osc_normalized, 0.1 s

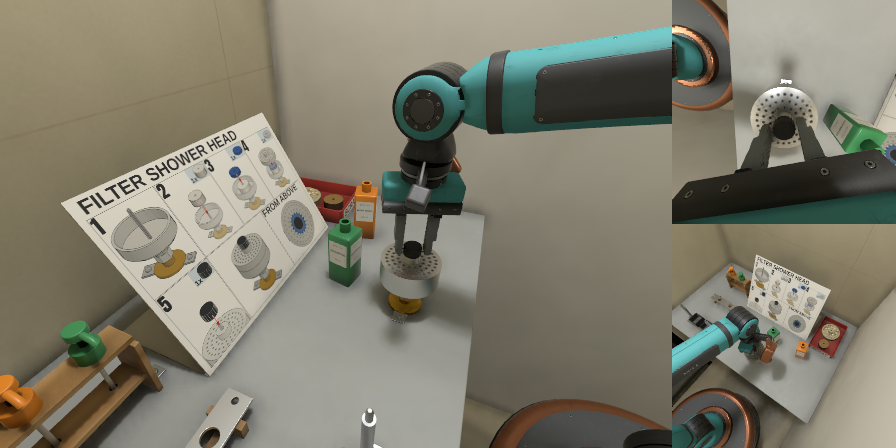R 527 -19 131, 0 0 -100, 91 41 0, 35. Camera 430 411 458, 41 -73 -56, -88 -48 -1

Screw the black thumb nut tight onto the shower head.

[0.000, 0.000, 0.000, 0.006, -0.004, 0.336, 0.37]
